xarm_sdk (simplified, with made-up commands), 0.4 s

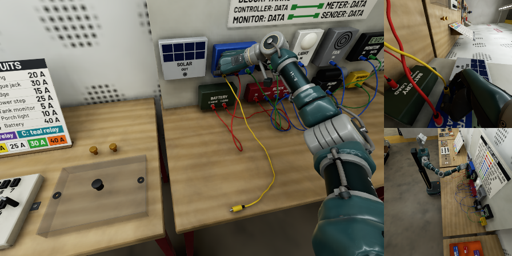R 741 -278 188, 75 3 -66, -4 100 0, 3, tips 21 33 106, 18 58 107, 6 46 62, -10 43 55, -22 42 50. Base. Head -12 45. Camera 129 -22 517, 69 -14 -71, -21 -98 0
arm.set_servo_cartesian([740.9, -278.3, 188.0, 179.9, 48.6, -177.9])
arm.set_gripper_position(28)
arm.move_thumb(20.6, 33.5, 106.4)
arm.move_index(18.5, 57.6, 107.2)
arm.move_middle(6.2, 45.7, 62.3)
arm.move_ring(-10.4, 42.9, 55.3)
arm.move_little(-22.0, 42.2, 49.8)
base.move(0.0, 0.0, 0.0)
head.move(-12.0, 44.9)

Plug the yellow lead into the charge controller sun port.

arm.set_servo_cartesian([740.3, -277.9, 184.5, 179.7, 47.9, -178.5])
arm.set_gripper_position(0)
arm.move_thumb(20.2, 53.3, 94.2)
arm.move_index(22.5, 39.6, 94.9)
arm.move_middle(6.1, 45.7, 62.3)
arm.move_ring(-10.8, 43.1, 55.1)
arm.move_little(-21.8, 42.0, 50.6)
base.move(-0.3, 0.1, 0.0)
